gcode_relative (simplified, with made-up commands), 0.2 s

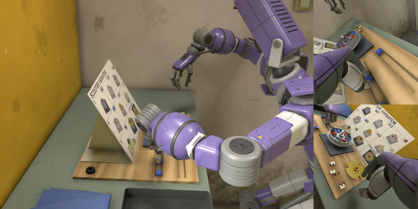R 471 -271 149, 0 0 -100, 82 57 0, 29, tips 15 25 124, 23 69 126, 6 69 125, -10 40 66. L 525 153 35, 0 0 -100, 6 100 0, 2, tips 15 -33 124, 16 -57 125, 7 -44 71, -10 -40 63. Base. Camera 441 1114 657, 9 -91 -40, -99 -11 2

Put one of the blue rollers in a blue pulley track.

T2 G91 G1 X1.0 Y-3.9 Z14.4 A-0.1 B0.0 C-0.6 S0.6
T2 M100 (middle) 0.5 0.1 -1.0
T2 M100 (ring) 0.0 0.0 -1.0
